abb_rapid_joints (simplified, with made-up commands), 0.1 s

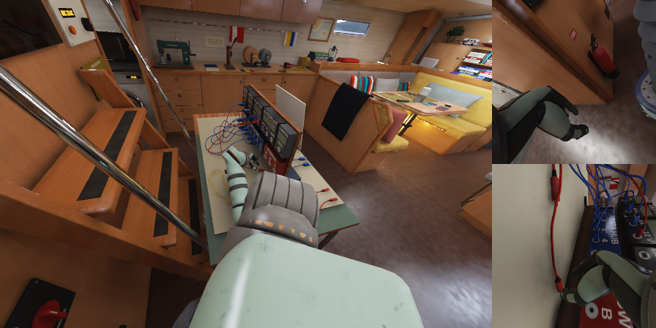R joints 11 12 61 100 -18 -95 31, 146 -688 867, -64 -21 -74, 20 -97 10, 11, tips 13 23 104, 13 56 105, 5 37 62. L joints -27 31 -23 75 5 3 16, 130 338 538, 0 0 -100, -99 17 0, 13, tips 13 -22 105, 13 -57 105, 5 -37 62. Torso joints 280. Base. Head -72 40. Camera 61 -81 1415, 17 -73 -66, -95 -30 8
T_ROB_R: MoveAbsJ [10.5,11.9,60.8,100.4,-18.2,-94.9,30.8], v10, fine, tool0;
T_ROB_R: g_MoveTo 11.1;
T_ROB_R: Set_thumb [12.5,22.6,104.4];
T_ROB_R: Set_index [12.8,56.0,105.4];
T_ROB_R: Set_middle [5.2,36.7,62.4];
T_ROB_L: MoveAbsJ [-27.0,30.7,-23.4,74.6,5.5,3.1,16.5], v10, fine, tool0;
T_ROB_L: g_MoveTo 12.8;
T_ROB_L: Set_thumb [13.0,-21.5,104.9];
T_ROB_L: Set_index [12.7,-57.1,105.4];
T_ROB_L: Set_middle [4.8,-36.7,62.3];
Set_torso [279.9];
Set_base [0.0,0.0,0.0];
Set_head [-72.4,40.3];

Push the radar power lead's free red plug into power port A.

T_ROB_R: MoveAbsJ [9.8,11.8,60.7,100.3,-17.9,-94.0,30.7], v30, fine, tool0;
T_ROB_R: Set_thumb [12.5,22.8,104.4];
T_ROB_R: Set_index [12.7,55.7,105.4];
T_ROB_R: Set_middle [5.2,36.7,62.5];
T_ROB_L: Set_thumb [12.6,-21.3,104.9];
T_ROB_L: Set_index [12.6,-56.8,105.4];
T_ROB_L: Set_middle [4.7,-36.8,62.5];
Set_base [0.1,0.0,0.0];
